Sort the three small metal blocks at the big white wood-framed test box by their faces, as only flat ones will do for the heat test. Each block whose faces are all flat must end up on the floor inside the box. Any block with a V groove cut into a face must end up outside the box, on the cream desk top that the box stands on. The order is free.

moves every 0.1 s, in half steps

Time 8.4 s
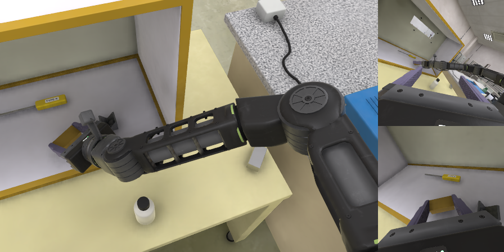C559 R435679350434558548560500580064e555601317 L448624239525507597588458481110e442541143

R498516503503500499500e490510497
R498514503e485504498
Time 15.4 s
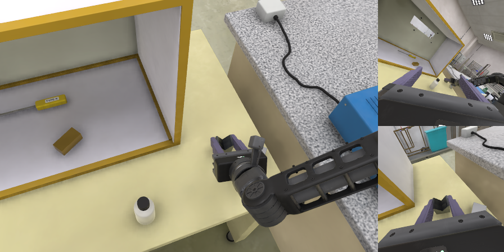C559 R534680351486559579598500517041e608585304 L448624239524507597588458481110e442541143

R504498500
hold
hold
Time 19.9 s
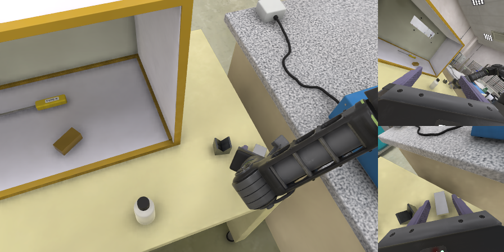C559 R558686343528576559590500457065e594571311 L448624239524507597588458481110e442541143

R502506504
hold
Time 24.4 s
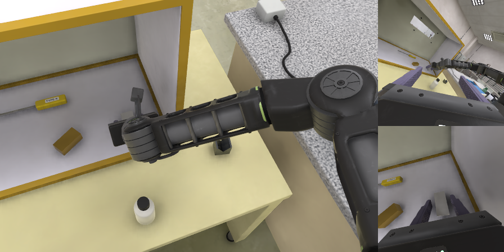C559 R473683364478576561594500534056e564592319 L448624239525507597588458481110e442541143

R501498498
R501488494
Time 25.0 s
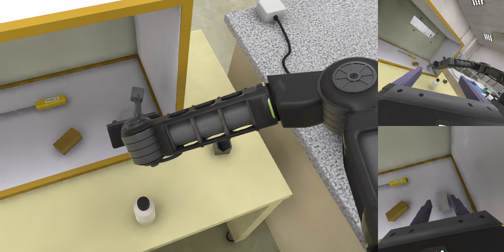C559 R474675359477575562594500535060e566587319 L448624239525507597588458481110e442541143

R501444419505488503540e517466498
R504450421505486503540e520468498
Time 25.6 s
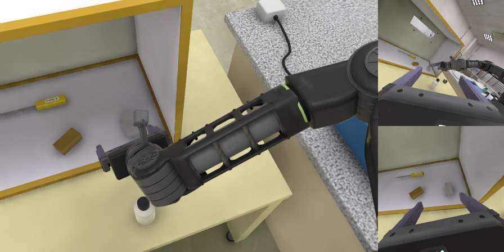C559 R475662340468572562589500546109e571579318 L448624239525507597588458481110e442541143

hold
hold
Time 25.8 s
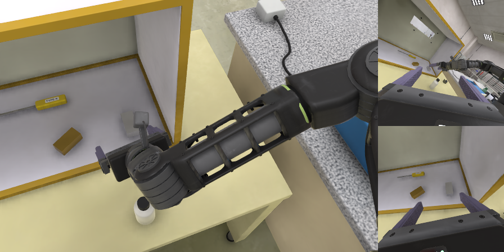C559 R475661339467571562588500547110e571579318 L448624239525507597588458481110e442541143

hold
hold
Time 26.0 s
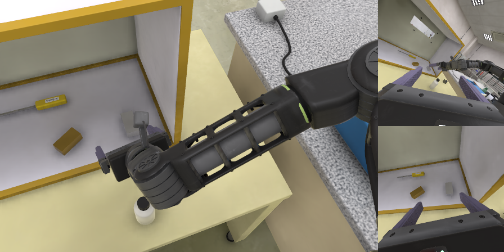C559 R475661339467571562588500547110e571579318 L448624239525507597588458481110e442541143

hold
hold
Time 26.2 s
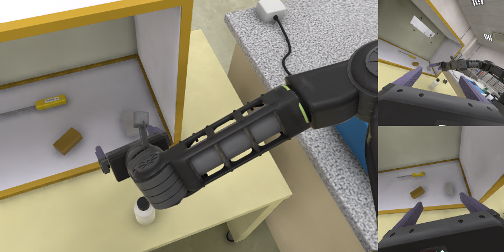C559 R475661339467571562588500547110e571579318 L448624239524507597588458481110e442541143

hold
hold
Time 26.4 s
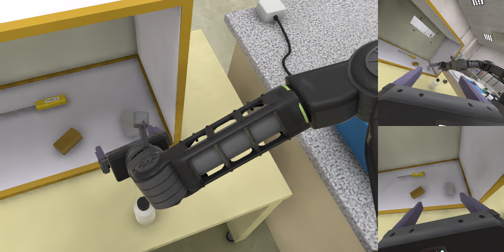C559 R475661339467571562588500547110e571579318 L448624239525507597588458481110e442541143

done
